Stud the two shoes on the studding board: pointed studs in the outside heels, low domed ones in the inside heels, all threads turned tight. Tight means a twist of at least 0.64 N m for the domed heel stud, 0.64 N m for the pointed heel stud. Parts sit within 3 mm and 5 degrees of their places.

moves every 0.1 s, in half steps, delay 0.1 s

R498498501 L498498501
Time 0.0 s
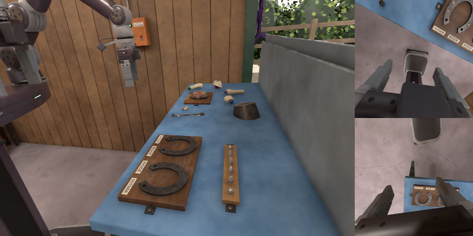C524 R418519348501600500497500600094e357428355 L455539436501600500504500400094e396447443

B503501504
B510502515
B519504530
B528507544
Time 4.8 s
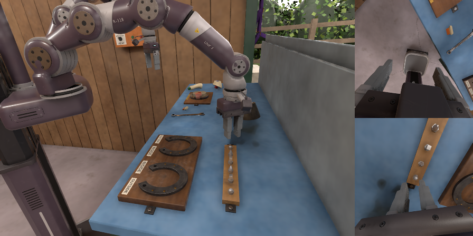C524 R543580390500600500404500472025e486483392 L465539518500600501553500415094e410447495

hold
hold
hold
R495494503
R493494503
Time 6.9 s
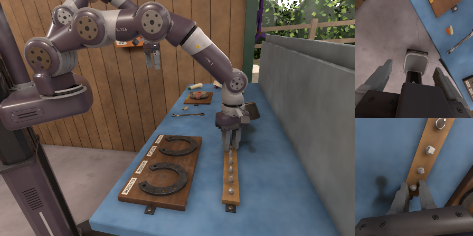C524 R542592388500600500404500471024e488490391 L466539518500600501553500415094e410447495

hold
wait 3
R496486501
R496474501498498500500
R492458500500488500500
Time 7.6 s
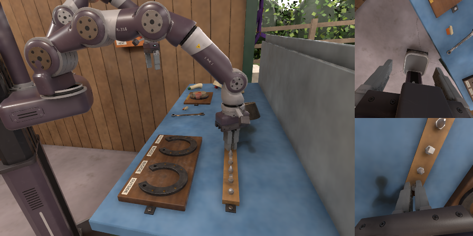C524 R542591388500600500404500471012e487490391 L466539518500600501553500415094e410447495

R484450500500478500500
R461452499500468500500
R434462501500462500500
R410474499500460500500
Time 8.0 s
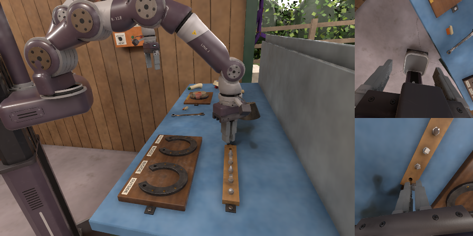C524 R538582388500600500409500458012e484480391 L466539518500600501553500415094e410447495

R393484500500460500500
R383492499500460502500
R381496499501460502500
R381498499501460502500
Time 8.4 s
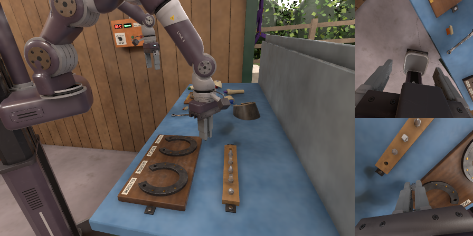C524 R518579388501600500425501434012e475465391 L465539518500600501553500415094e410447495

R383500499500460502500
R391502499500460502500
R408504499500460502500
R433506499500466500500
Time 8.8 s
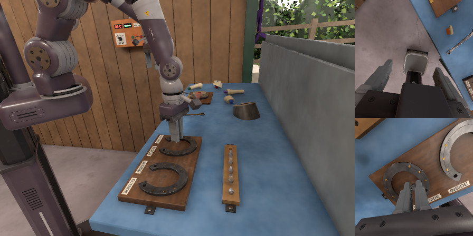C524 R494579388501600500448500415012e467457390 L465539518500600501553500415094e410447495

R455506500500474500500
R477502501
R492498500500496502500
hold
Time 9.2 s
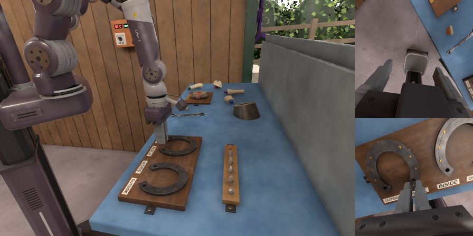C524 R484581388501600500465500406012e464456390 L465539518500600501553500415094e410447495

hold
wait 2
R498500500
hold
hold
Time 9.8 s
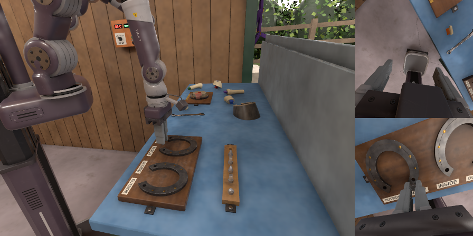C524 R484581388500600500465499406012e465456390 L465539518500600501553500415094e410447495

R498498500
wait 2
R498506500
R500512500
R500516502500500498500
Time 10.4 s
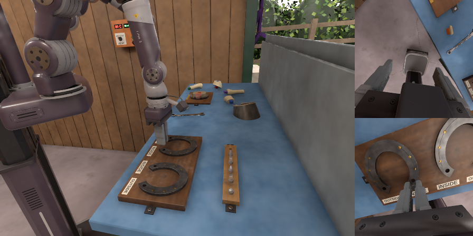C524 R485582388500600500465499406012e465457390 L465539518500600501553500415094e410447495

R498514501
R496512501
R498510500
R498506500
